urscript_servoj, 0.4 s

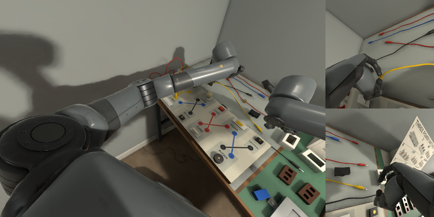R joints 85 72 -92 124 67 -98 135, 540 -254 897, -7 2 -100, 42 -91 -5, 10, tips 17 28 108, 26 65 109, 6 44 75, -13 40 67. L joints 63 19 -47 66 32 -85 53, 721 37 869, -18 6 -98, -98 -13 17, 0, tips 17 -35 108, 25 -57 109, 6 -45 63, -14 -43 56. Torso joints 582. Base. Head 28 52. Camera 132 15 1333, 53 30 -79, 47 -88 -2
servoj([1.4796, 1.2481, -1.5986, 2.1689, 1.1709, -1.7093, 2.3642]) # right
rq_move(229) # right
set_thumb([0.017, 0.028, 0.108]) # right
set_index([0.026, 0.065, 0.109]) # right
set_middle([0.006, 0.044, 0.075]) # right
set_ring([-0.013, 0.040, 0.067]) # right
servoj([1.0934, 0.3270, -0.8218, 1.1569, 0.5656, -1.4850, 0.9236]) # left
rq_move(255) # left
set_thumb([0.017, -0.035, 0.108]) # left
set_index([0.025, -0.057, 0.109]) # left
set_middle([0.006, -0.045, 0.063]) # left
set_ring([-0.014, -0.043, 0.056]) # left
set_torso([0.582])
set_base([0.000, 0.000, 0.0000])
set_head([0.4897, 0.9079])

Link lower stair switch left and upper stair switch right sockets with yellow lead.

set_index([0.025, 0.065, 0.109]) # right
set_middle([0.006, 0.044, 0.076]) # right
set_ring([-0.013, 0.041, 0.067]) # right
servoj([1.0504, 0.3314, -0.7168, 1.2039, 0.6238, -1.4813, 0.9905]) # left
set_thumb([0.019, -0.040, 0.106]) # left
set_index([0.025, -0.052, 0.106]) # left
set_ring([-0.013, -0.042, 0.057]) # left
set_base([0.000, 0.000, -0.0002])
